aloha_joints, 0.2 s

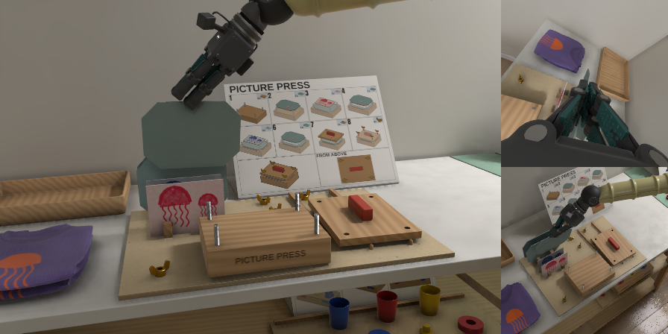R joints 106 18 76 80 121 40 -39, 885 198 280, 22 68 -70, 97 -8 23, 2. Torso joints 577. Base. Camera -13 318 376, 93 -25 -26, -26 -96 -4
[1.857, 0.318, 1.324, 1.395, 2.120, 0.700, -0.680, 0.02, 0.577, 0.000, 0.000, 0.000]

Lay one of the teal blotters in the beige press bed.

[1.968, 0.386, 1.246, 1.593, 1.973, 0.553, -0.556, 0.00, 0.577, 0.000, 0.000, 0.000]
